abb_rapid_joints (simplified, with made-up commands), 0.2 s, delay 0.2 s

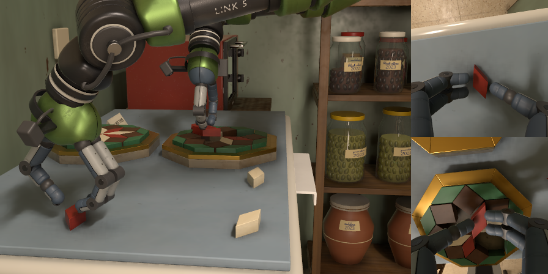R joints -17 12 73 39 -75 100, 516 -18 57, 1 -1 -100, 0 -100 1, 14, tips 0 -16 129, 12 16 131, -12 16 131. L joints 17 22 54 27 -44 136, 631 352 34, 0 0 -100, 97 -22 0, 28, tips 0 23 129, 12 -22 130, -12 -22 130. Torso joints 816. Base. Camera 373 928 273, 14 -96 -24, -99 -14 -2
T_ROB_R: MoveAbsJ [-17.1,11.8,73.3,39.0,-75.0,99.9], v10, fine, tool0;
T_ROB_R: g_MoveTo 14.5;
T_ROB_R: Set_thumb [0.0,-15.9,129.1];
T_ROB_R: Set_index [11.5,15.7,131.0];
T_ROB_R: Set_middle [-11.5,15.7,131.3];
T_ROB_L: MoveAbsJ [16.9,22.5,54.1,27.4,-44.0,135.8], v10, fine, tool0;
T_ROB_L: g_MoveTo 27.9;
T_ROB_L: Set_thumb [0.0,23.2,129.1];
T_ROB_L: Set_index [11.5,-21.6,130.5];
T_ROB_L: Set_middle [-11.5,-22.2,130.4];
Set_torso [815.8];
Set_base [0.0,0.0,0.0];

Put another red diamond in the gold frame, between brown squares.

T_ROB_R: MoveAbsJ [-16.8,12.5,70.3,39.5,-73.4,98.1], v60, fine, tool0;
T_ROB_R: g_MoveTo 0.0;
T_ROB_R: Set_thumb [0.0,-10.1,125.7];
T_ROB_R: Set_index [11.5,11.6,128.7];
T_ROB_R: Set_middle [-11.5,10.5,128.5];
T_ROB_L: MoveAbsJ [16.9,23.3,51.2,28.5,-42.0,134.3], v60, fine, tool0;
T_ROB_L: g_MoveTo 23.0;
T_ROB_L: Set_thumb [0.0,21.3,128.5];
T_ROB_L: Set_index [11.5,-19.3,130.1];
T_ROB_L: Set_middle [-11.5,-20.5,129.9];
Set_base [0.2,-0.1,0.0];
